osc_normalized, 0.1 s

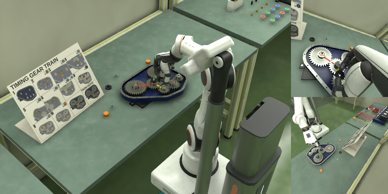R 458 -192 106, -3 17 -99, 90 -41 -10, 13, tips 24 42 155, 25 89 156, 9 64 89, -14 61 79, -31 59 72. Base. Camera -486 934 1322, 51 -54 -67, -73 -68 0

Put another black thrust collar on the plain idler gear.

[-0.023, -0.144, -0.026, -0.002, 0.013, 0.039, 1.00, 0.000, 0.000, 0.000, 0.000, 0.000, 0.000, 0.000, 0.000, 0.000, 0.000, 0.000, 0.000, 0.000, 0.000, 0.000, 0.000, 0.000, 0.000]
